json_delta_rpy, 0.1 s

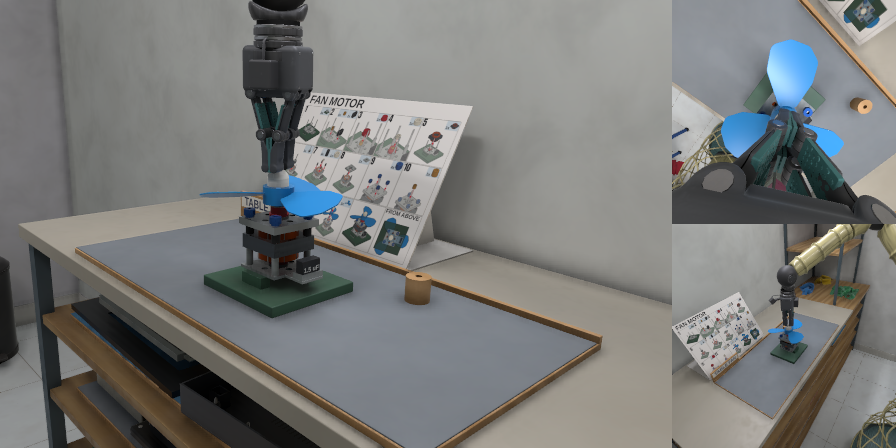R 712 -153 199, 1 0 -100, 15 -99 0, 0. Camera 52 -647 326, 83 50 -26, 52 -85 3

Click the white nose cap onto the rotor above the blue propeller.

{"arm": {"position": {"x": -0.2, "y": 0.8, "z": 13.0}}}
